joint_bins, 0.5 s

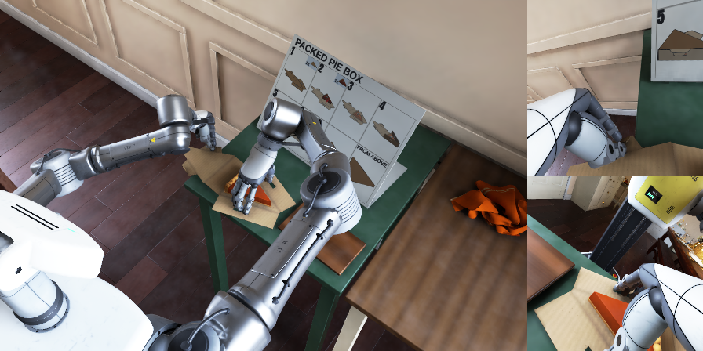R joints 88 34 -101 56 -44 95 44, 608 -95 15, -1 1 -100, -97 24 1, 104, tips 9 -8 133, 25 112 135, 7 113 135, -11 113 131. L joints 51 31 -43 101 33 -91 81, 714 103 13, -4 -28 -96, -94 -31 13, 0, tips 17 -39 134, 17 -60 136, 7 -47 79, -11 -43 70. Torso joints 591. Camera -55 -399 1060, 55 24 -80, 42 -91 1

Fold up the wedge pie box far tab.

128 128 128 128 128 128 128 249 128 128 128 128 128 128 128 128 128 128 128 128 127 128 128 132 127 123 134 0 128 128 128 128 128 128 128 128 128 128 128 128 128
